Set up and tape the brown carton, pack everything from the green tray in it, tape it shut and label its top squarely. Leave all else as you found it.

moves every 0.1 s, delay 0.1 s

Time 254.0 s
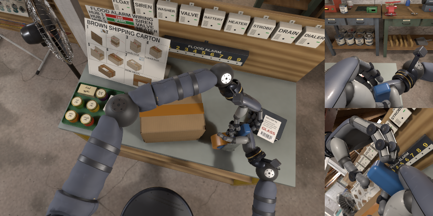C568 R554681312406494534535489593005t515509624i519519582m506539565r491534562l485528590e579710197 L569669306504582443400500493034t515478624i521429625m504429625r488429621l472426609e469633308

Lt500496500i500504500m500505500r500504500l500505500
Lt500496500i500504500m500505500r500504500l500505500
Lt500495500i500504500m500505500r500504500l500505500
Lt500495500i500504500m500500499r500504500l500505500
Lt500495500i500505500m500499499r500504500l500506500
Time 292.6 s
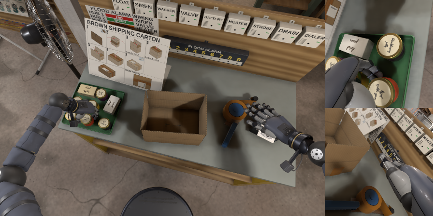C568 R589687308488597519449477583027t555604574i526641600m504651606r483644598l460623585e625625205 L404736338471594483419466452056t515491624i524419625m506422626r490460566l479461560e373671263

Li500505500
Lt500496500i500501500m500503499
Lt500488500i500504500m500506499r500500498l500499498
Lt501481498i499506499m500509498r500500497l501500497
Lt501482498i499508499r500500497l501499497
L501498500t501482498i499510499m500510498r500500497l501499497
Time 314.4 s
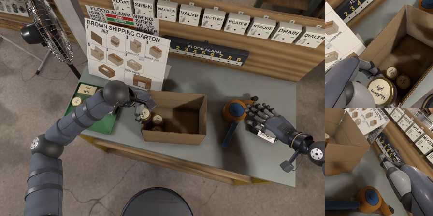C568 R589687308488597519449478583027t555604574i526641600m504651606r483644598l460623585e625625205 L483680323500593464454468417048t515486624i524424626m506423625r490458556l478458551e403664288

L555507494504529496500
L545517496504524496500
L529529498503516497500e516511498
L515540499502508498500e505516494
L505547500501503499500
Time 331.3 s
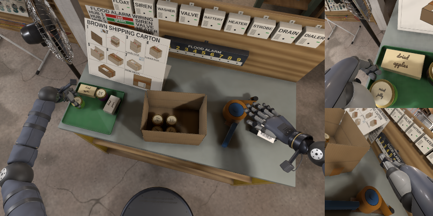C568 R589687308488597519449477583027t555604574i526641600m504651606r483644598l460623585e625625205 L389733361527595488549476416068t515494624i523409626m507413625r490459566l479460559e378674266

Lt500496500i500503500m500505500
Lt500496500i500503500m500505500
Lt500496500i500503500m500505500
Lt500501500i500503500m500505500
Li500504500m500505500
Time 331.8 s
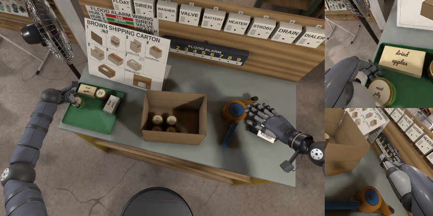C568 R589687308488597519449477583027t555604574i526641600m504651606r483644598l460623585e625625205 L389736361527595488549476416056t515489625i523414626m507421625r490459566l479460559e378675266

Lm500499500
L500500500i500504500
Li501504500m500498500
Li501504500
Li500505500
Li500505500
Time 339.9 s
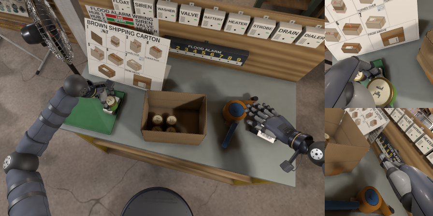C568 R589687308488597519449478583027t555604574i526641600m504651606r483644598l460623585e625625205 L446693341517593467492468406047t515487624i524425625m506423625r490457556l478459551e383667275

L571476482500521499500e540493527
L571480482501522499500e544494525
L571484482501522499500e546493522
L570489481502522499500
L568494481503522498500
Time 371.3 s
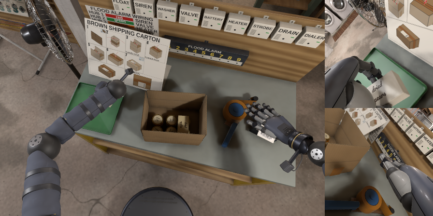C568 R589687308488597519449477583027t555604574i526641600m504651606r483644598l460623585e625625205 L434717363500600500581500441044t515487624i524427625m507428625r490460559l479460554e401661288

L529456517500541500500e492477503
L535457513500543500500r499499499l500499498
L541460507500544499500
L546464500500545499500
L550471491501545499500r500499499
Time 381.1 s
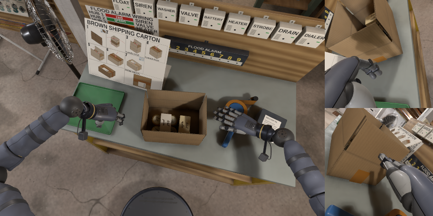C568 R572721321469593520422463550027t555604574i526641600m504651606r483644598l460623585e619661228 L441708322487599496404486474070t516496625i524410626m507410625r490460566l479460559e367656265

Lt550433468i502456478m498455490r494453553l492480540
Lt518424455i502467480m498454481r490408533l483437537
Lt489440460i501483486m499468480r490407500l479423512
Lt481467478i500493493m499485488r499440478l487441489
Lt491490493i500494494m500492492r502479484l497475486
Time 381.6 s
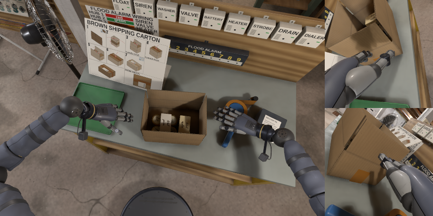C568 R572721321469593520422463550027t555604574i526641600m504651606r483644598l460623585e619661228 L441708322487599496404486474035t570409582i526363603m505354610r480378615l463406603e367656265

Lt494497499r503493493l501492493
R496501500 L504501500l501495495
R490503501 L511505500l500496496e505500506
R484502503500498500500 L518504501500502500500t499499500
R479497506500494500500 L522498504500505500500
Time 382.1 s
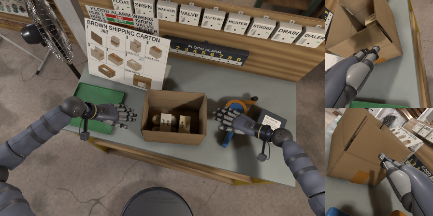C568 R570721321469593520422463550027t555604574i526641600m504651606r483644598l460623585e619661228 L443708322487599496404486474030t556397575i526357597m505346602r482356598l460378586e368656266

R477496509500491500500 L524496506500509501500
R478500510500490500500e490508523 L524498508500511502500
R479506510500489501500m501503496 L524504507499511502500
R480511510499489500500 L522510506499510502500
R482515509499490499500m504505494 L519513506500509503500
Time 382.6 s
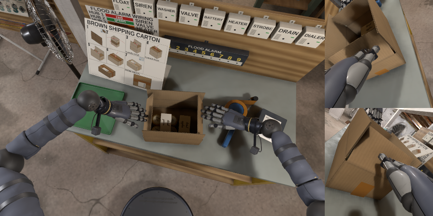C568 R559721325465592516416462537026t555604574i526641600m502649607r483644598l460623585e614666238 L455708325485599498402485489028t556396575i526357597m503350606r482356597l460377585e378658276

R485518507500492499500m504505493 L516514505500509504500
R488518505500493499500m504505493 L513514504500507505500m501494494
R492517504499494498500m503504494 L509516503500505506500m501495494
R486513505499494498500i500502497m503503495 L505513501500503505500m501496495
R472509506500494499500m503503495 L502508500m501500500
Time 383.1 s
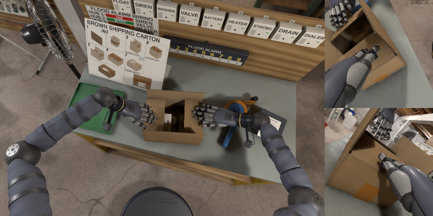C568 R552729329462592511412461526029t555604574i526642599m504653602r483644598l460623585e607672247 L462714328479598501402479502030t556396575i526357597m504345600r482356597l460377585e388661282

R459505508500494500500i501502497m502502495e482506520 Lm501501501
R452502510500494501500m501503494e479505524 Lm501498497
R450499511500494500500i501502496m499504494 Lm501501500
R451499509500495499500i501502496m498502497 Lm501502501
R457504507500496500500 Lm501499497
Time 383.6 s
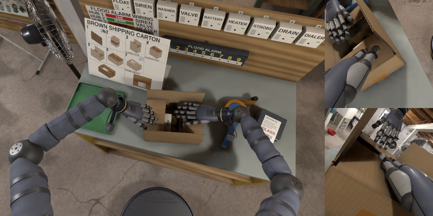C568 R531730333459591507410459516029t556604574i527642599m507655601r483644598l460623585e596676258 L463716329477597501403477503030t556396575i526357597m504345601r482356597l460377585e389661282

R466511505501497502500m499501498 Lm501502500
R478513503501498502500m499502498 L494495500500500500500m501498495
R490508502i500500499 L487480501500501498500m501500498
Ri500500499m499500500 L487470500501502492500m500499498e481489491
Ri499500499m500500499 L494471497503502483500m499502504e476495484
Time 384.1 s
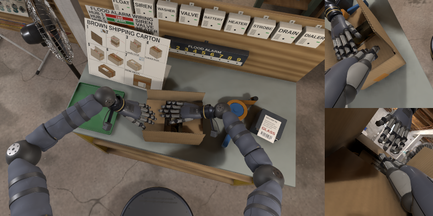C568 R515734336457590505411456511030t556604574i527643598m504655600r483645597l460623585e586681264 L461712329479598502402479503030t556396575i526357597m505346599r482356597l460377585e387660281

Ri499501498m500499500 L505478488505502476500
Ri499501497m500499501 L517487475506501473500m499501502
Ri500501497 L524497464507499473500
Ri500501497 L528506456507497474500
Ri500501497 L528514453506496477500
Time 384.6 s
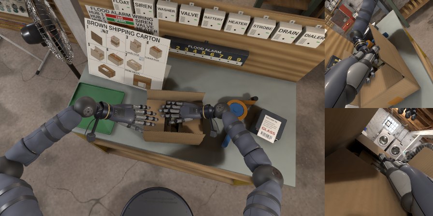C568 R515734336456590505411456510029t556604574i527643598m504654601r483645598l460623585e585681264 L467702319521597512402520506029t556396575i526357597m504347602r482355597l460377585e373664268

Ri500501496 L526520454506495479500
Ri500502495 L519517465504496485500
Ri500500497 L509508483502498493500e497506488
hold
Ri500499503r499499501
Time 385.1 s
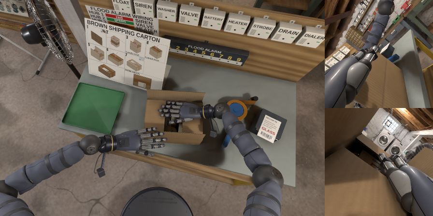C568 R515733336456590505411456511030t556604574i527644594m504654601r483645597l460623585e585681264 L479708300548585523413549502029t556396575i526357597m504347602r482355597l460377585e367674252

hold
Ri500498504
Rt499499501i500499502 L500502502
L500509510
L501516518
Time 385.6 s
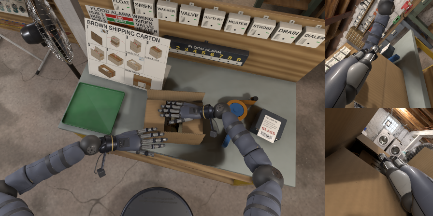C568 R515734336456590505411456511030t555604574i527644596m504654601r482645597l460623585e585681264 L479709300548585523413549502029t556396575i526357597m504347602r482355597l460377585e367674252

Rt499500500m500498501r500499502 L502515523
Rt501500499 L502510525500499500500
Rt502500499i500499501m500498502 L502509525499499500500
Rm500499501 L502511525498499500500
Rt503500500 L502515524496499501500m497502503
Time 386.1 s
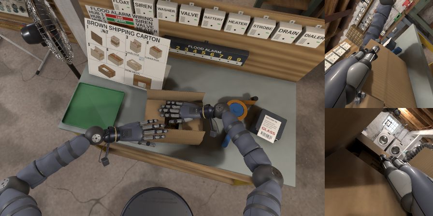C568 R515733336457590505411456511030t554604574i527644596m504654601r482645597l460623585e585680264 L480715312549584522413550502030t556396575i526357597m507344599r482355597l460377585e374680256

R502502500m501497503 L501518522495499501500m495502503
R506495501i501499501 L501515514m495503505
R513487501499499498500r501499500 L500509505498499502500m494505506r500501501
R526481499497500499500m500497503r500499500 Lm494505507r501501502
R536478496494502501500t499500500m500501500r500502498e523484493 L500505500m493505507
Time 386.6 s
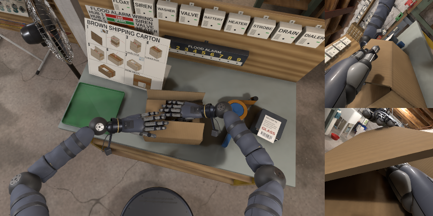C568 R517731336458591504410457510029t557604574i527643597m505651603r482644599l460623585e587679264 L481720320550585518414551500032t556396575i526357597m508342597r482355596l460377585e380684259

R541474494491504502500i499500500r500503497 Lm493506507
R538469493490505503500m500502498 L500507500498499502500m492506507
R526465492490510505500r500502497 L500512503495499502500m492507507
R512463494492515506500 L500517506492499503500m492508508e507499508
R501467504495520504500r500500499 L500523506491499503500m492509510r503501501e509501509
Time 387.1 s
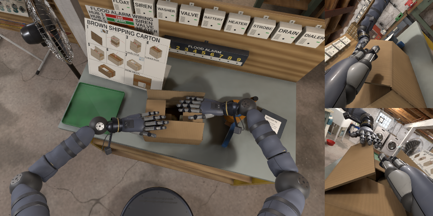C568 R535715332453588496414456526029t556604574i526643597m505652603r483645598l460623585e601671257 L481721321550585516414551499031t556396575i526357597m506343598r481354597l460377585e381684260

R493475515498524501500r500499501 L499527505492499503500m493509509
R488487524499520497500e505487502 L499525502494499503500r505501502
R487498528499514494500e495487516 L499520499496499503500m498510511r505502503
R486503530499511493500 L498517498497500502500m498509510r506502503
R487505525498510493500 L498515498498500502500m499509510r505501502
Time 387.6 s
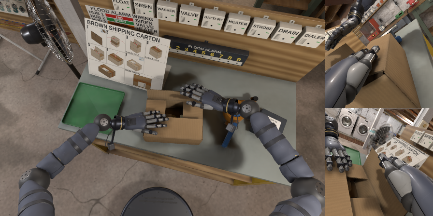C568 R532705341455589508429459556029t556604574i526643597m505653602r482645598l460623585e606664255 L482730323548587507413549492030t556396575i526357597m498346600r481354596l460377585e386687263

R491511504499507495500 L498510498
R496517482 L498505498499500502500m501507508
R499515473 L499501498m502506506r498501500
R499509475 L499498497m503506506r497499499
R498509476i501498503 L498498492m504506506
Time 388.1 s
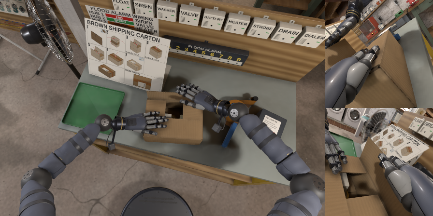C568 R529710340462592511432464564030t556604574i526645594m505653602r482645598l460623585e606662255 L481732323548588505413548491028t556396575i526357597m498349605r485356599l460377585e387687263

R498511474e510497486 L497501487r498498497
R498515472i503496505e509497487 L498503483499501501500m505504504r499498497
R498519472i504494507 L499503483498501501500m506504503r500498497
R498523476500498499500i504494508 L499506488m506503503r500499498
R499526480501499499500i505493508 L500508494m507502502
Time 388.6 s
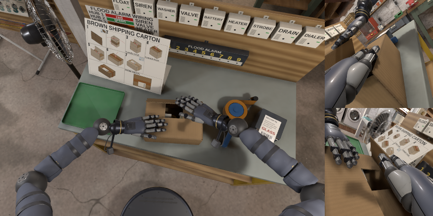C568 R528716328461591512433464565032t556604574i524648591m505653602r482645598l460623585e611661248 L481731317548588504413548490028t556396575i526357597m501349605r482356599l460377585e383687260

R499528485503499499500i504493508 L500507497r501499498
R499529489504499498500i504492509 L500505498m505503503
R499527494504499498500i502492509 Lr501499498
R499522497503499499500m499499501 L500502497m503503503r501499497
R500501500500499499500i501493507m499499502 L500491496m502502503
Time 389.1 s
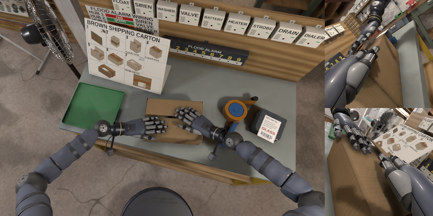C568 R527728321462591517433460563030t556604574i528644596m505654601r482645597l460623585e611668243 L481733317549587504413549490029t556396575i526357597m506348603r482355598l460377585e383687259

R501479503497499499500 L500479495m501502502r502499497
R501466509495499499500m500500501e505475512 L499473492501501502500m499500500r501499496
R501463514495499499500i500498503m500500499e502477514 L499471488m497497497r500497495
R502460520496499500500i499499501e499481515 L499470484501500501500r499498497
R502460523497499500500 L499469481m498498498r499500501
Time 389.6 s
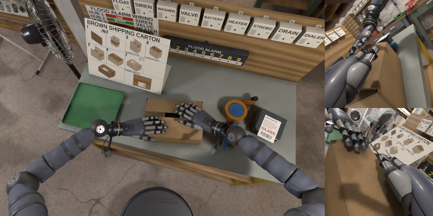C568 R527718325462592513432463564027t556604574i529639602m504653603r482645598l460623585e612661246 L480722313547588504412547491028t556396575i526357597m507349604r483355596l460377585e378682259

R501461518i499503497 L499468482e484481498
R500466510i499505495 L498470486m499500499e487482500
R500476505 L499476490e492487500
R501485503 L500484493e496492500
R501493502 L500492497e498496500
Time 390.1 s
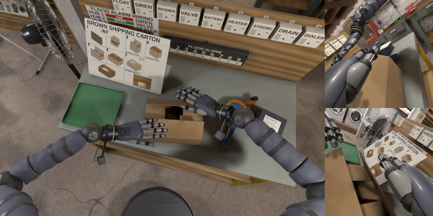C568 R528699332462592510432465564029t556604574i527643598m504653602r482645598l460623585e612654251 L480706305546588505412547491029t556396575i526357597m504347602r482355597l460377585e370673259

Le500499501
hold
hold
R503493504498509510500 L508501500506503500500
R506486508496518521500 L517501500512505501500
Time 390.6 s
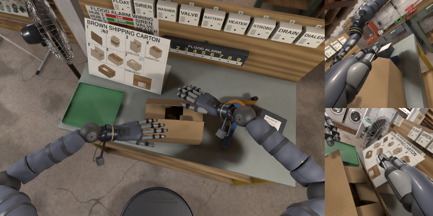C568 R528697333462592510432465564029t556604574i527643597m504653602r482645598l460623585e612653251 L480704304546588505412547491029t556396575i526357597m504347602r482355597l460377585e370671259

R509484510496522526500 L522501501514506501500
R511483510496522527500 L524501502515506501500
R514483510496521528500 L525501503516505501500
R515482510497521529500 L525500503517505501500
R517484508497519528500 L526499504517505501500
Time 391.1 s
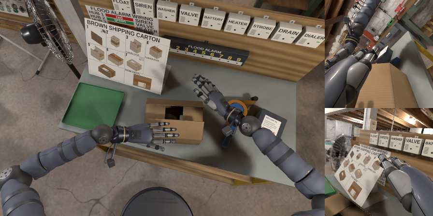C568 R532688339431568525481450584029t556604574i527643597m504653602r482645598l460623585e615658242 L491705306546586523411545512029t556396575i526357597m504347602r482355597l460377585e377675264

R518485506498517527500 L527498505516504501500
R518488503499514525500 L528497506516503501500
R518490501500511522500 L529496506516503501500
R516492500501508519500 L528494507515502501500
R514493499502506516500 L527494508514501501500
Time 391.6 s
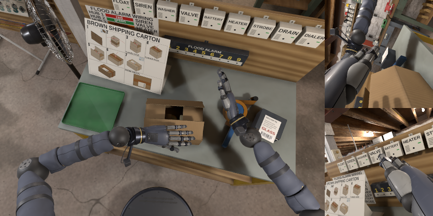C568 R542679342417531546531456584029t556604574i527643597m504653602r482645598l460623585e612676230 L506703309547576545412536532029t556396575i526357597m504347602r482355597l460377585e388679271

R512495497502504513500 L527493509513500502500
R511496496502502512500 L527492509512500502500
R512498494502500511500 L525491510512498503500
R513500491502497511500 L524491510511497504500
R515502486501492511500e474524487 L522489510509496504500
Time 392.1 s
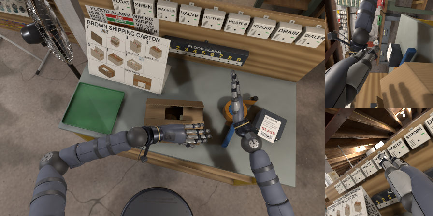C568 R549675340415508552546463581029t556604574i527643597m504653602r482645598l460623585e599695221 L521699315544565562411523539029t556396575i526357597m504347602r482355597l460377585e403684277

R516505481500487511500e483515490 L519488510508494505500
R517509479498482509500e497503494 L517488510508493507500
R518513478494478506500e511492498 L515488510507493507500
R519517479489476503500e523481503 L512488509505492507500
R518519482486477501500 L509490507504492507500
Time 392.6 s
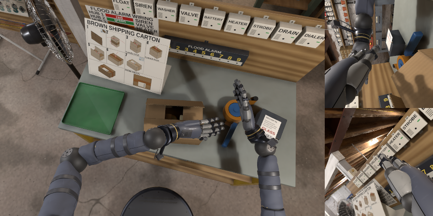C568 R557679329404493528529474592029t556604574i527643597m504653602r482645598l460623585e593700216 L531692321530559575405507531029t556396575i526357597m504347602r482355597l460377585e419685281

R511512490490485500500 L505493504503495504500
R503503497
R499500499
hold
hold
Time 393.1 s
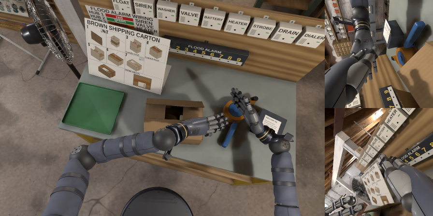C568 R562684324400494507507487599029t556604574i527643597m504653602r482645598l460623585e600694218 L533689324520557580403500524029t556396575i526357597m504347602r482355597l460377585e426684282

hold
L502501500
R500500500 L501501499
hold
hold
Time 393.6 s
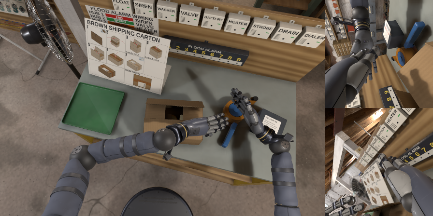C568 R562684324400495507507487599029t556604574i527643597m504653602r482645598l460623585e600694218 L533690324520557580403500524029t556396575i526357597m504347602r482355597l460377585e426684282

hold
hold
Lt510508504i499504505m500502503r500501500
Lt522533520i498515515m500513512r501506506l501501502
Lt514562538i496524520m500524518r503515513l503503504
Lt480585545i496531521m500535518r504522517l507509510
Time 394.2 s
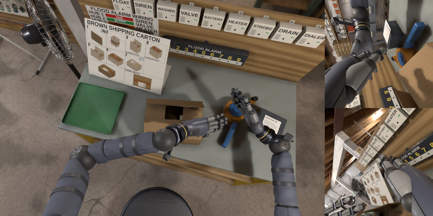C568 R562684324400495507507487599029t556604574i527643597m504653602r482645598l460623585e600694218 L533690323520557580403500524039t572414586i525365607m504355610r483359601l460377586e426684282

Lt442586531m500534512r504524515l510515514
Lt449557513i498514507r502517509l508512510
Lt466530499r501516507
Lt487511497l502504503
Ll501503502
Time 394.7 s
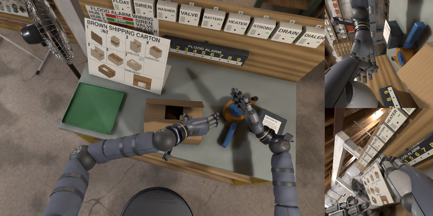C568 R562684324400495507507487599029t556604574i527643597m504653602r482645598l460623585e600694218 L533690323520557580403500524096t520509624i521394624m504393625r487389620l471393600e426684282

Rt510493504i499496505m500498503 Ll501503502
Rt522469520i497489512m500488512r501495506l501499502 Ll501501501
Rt515439538i495474521m500474518r502486513l504495506 Ll500501501
Rt482415546i496472520m500462519r504477518l507489511 Ll501500500
Rt443413531m500471510r504470517l509488512 Ll501500500
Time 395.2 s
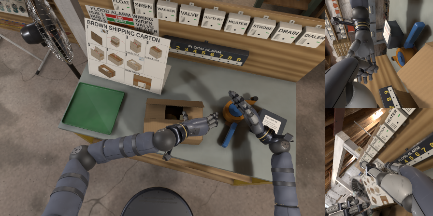C568 R562684324400495507507487599052t577563601i523625614m504634617r484635607l462620589e600694218 L533690323520557580403500524096t516512623i521394624m504393625r487393622l472396602e426684282

Rt444441513i499491505m500480505r503482509l508487511 Ll500499500
Rt469471500i499492503m500491502r501487505l505491507
Rt492488497r500493502l502495504
Rt495496499r500495502 B500500499
Rm500499500l501500500 B500500490
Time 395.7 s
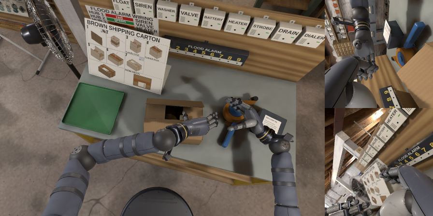C568 R562684324400495507507487599096t521489624i521606624m504607625r487608621l471604602e600694218 L533690323520557580403500524096t516512623i521394624m504393625r487393622l472397603e426684282

Ri500499501 B500500474
R502500499t498500500 L502500499 B500500456
Ri500500501 B500500444
B500500438
B500500439
